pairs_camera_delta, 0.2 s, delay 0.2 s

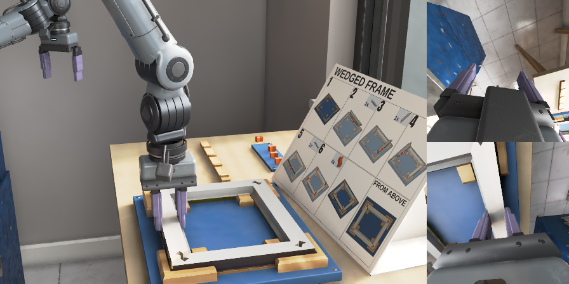R -79 142 1037, 1 94 34, -98 8 -19, 31. L -437 -194 1663, 1 94 34, 94 11 -33, 94. Base. Camera 1317, -1 -94 -34

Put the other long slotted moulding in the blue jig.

R: position x=+1 y=+9 z=+3 rotation rx=+0.0 ry=+0.0 rz=-0.1 grip=+11 | L: position x=+0 y=+0 z=+0 | base forward=+0 left=+0 turn_left=+0.0
